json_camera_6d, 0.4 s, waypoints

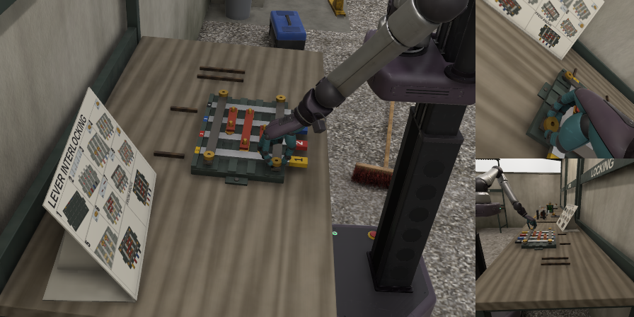R 101 3 1486, -5 80 60, -100 -8 2, 21, tips 14 27 124, 24 61 125, 6 64 125, -10 43 55, -22 42 51. Base. Camera 951, 5 -80 -60
{"arm": {"position": [0.101, 0.003, 1.486], "rotation": [-0.064, 0.593, -0.803, -0.996, -0.082, 0.019], "gripper": 0.021, "thumb": [0.014, 0.027, 0.124], "index": [0.024, 0.061, 0.125], "middle": [0.006, 0.064, 0.125], "ring": [-0.010, 0.043, 0.055], "little": [-0.022, 0.042, 0.051]}, "base": [0.000, 0.000, 0.000]}

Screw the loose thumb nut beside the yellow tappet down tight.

{"arm": {"position": [0.102, 0.002, 1.485], "rotation": [-0.876, 0.247, -0.415, -0.480, -0.548, 0.686], "gripper": 0.006, "thumb": [0.017, 0.051, 0.116], "index": [0.022, 0.053, 0.122], "middle": [0.006, 0.056, 0.122], "ring": [-0.010, 0.044, 0.055], "little": [-0.021, 0.040, 0.052]}, "base": [0.000, 0.000, -0.001]}
